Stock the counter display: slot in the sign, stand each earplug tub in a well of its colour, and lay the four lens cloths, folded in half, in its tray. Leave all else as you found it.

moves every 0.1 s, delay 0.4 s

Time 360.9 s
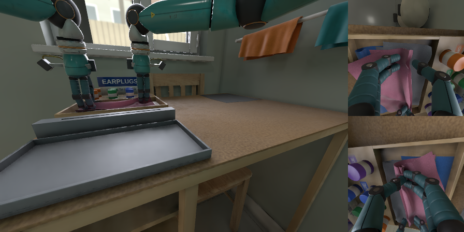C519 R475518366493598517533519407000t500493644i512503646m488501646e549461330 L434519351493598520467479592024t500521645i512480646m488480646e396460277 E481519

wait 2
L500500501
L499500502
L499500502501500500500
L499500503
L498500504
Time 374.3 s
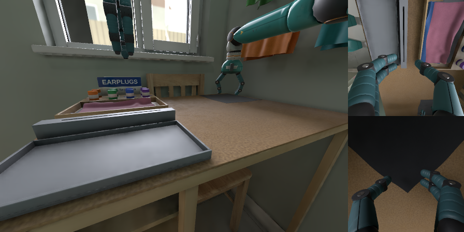C519 R570518402506599512591500458062t500460646i512539647m488539647e584462323 L474485320500600500467500594038t500528645i512473646m488473647e411442280 E481519

R500508503499500499500
R501509503
R501509503500500499500
R502508503499500498500
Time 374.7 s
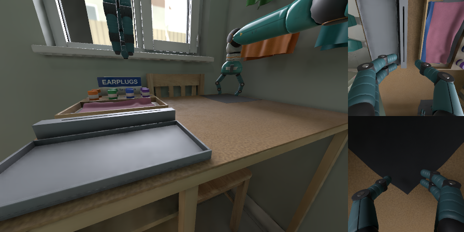C519 R570520403506599512591499458062t500460646i512539647m488539647e583462323 L474486320500600500467500594038t500528645i512473646m488473647e411443280 E481519

R501508502
R500508502
R500507501
R500505500
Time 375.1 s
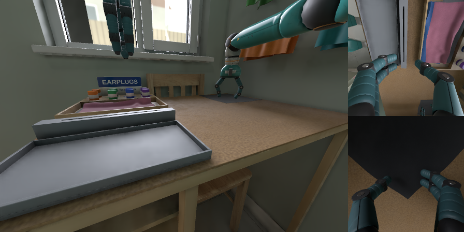C519 R571524404508599511591497458062t500460646i512539647m488539647e580464324 L474486320500600500467500594038t500528645i512473646m488473647e411443280 E481519

R500503500
hold
R500504500
hold
